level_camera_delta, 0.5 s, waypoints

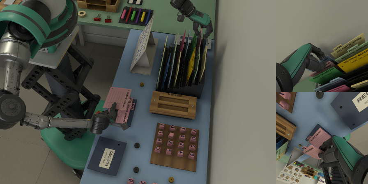R -103 1074 750, 19 13 97, -3 99 -13, 0, tips 15 38 124, 23 52 126, 6 53 125, -10 42 56, -22 42 51. L 314 934 1070, 17 98 -3, -97 17 20, 11, tips 15 -34 124, 24 -60 126, 6 -60 125, -10 -40 66, -21 -39 59. Base. Camera 1184, 0 79 61, 100 0 0

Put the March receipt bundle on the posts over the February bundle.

R500506498502504504500t502512496i498493497m499496498r500499501l500500500 L498514500499500494501t500501501i500500500m500500500r500500500l500500500 B500500500
